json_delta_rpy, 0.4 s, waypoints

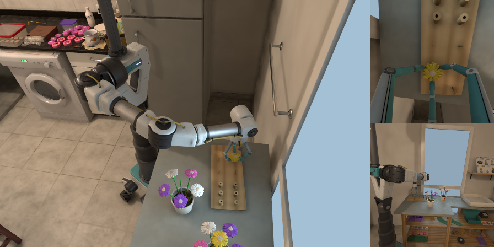R 562 144 56, 0 0 -100, -99 -16 0, 50, tips 0 -32 199, 28 16 199, -26 16 199. Base. Camera 907 -568 1127, -47 50 -73, 76 65 -5

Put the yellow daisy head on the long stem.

{"arm": {"position": {"x": -19.3, "y": -91.4, "z": 122.6}, "grip": 0.20, "thumb": {"thumb_x": 0.0, "thumb_y": 11.3, "thumb_z": -2.5}, "index": {"index_x": -15.2, "index_y": -8.5, "index_z": -3.7}, "middle": {"middle_x": 15.6, "middle_y": -9.9, "middle_z": -4.7}}}
